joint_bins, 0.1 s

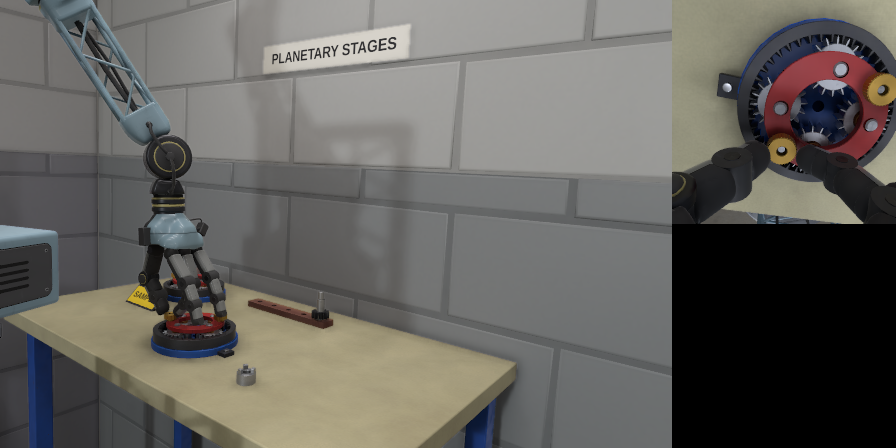R joints -42 42 -46 130 54 32 54, 540 8 75, -2 -6 -100, -18 -98 6, 19, tips 0 -23 175, 30 95 176, 0 20 177, -30 96 176. Torso joints 581. Base. Camera -238 -569 348, 94 31 -11, 32 -95 5

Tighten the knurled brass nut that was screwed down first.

131 126 132 129 126 126 116 42 128 127 128 128 133 126 128 130 128 128 133 126 128 128 128 128
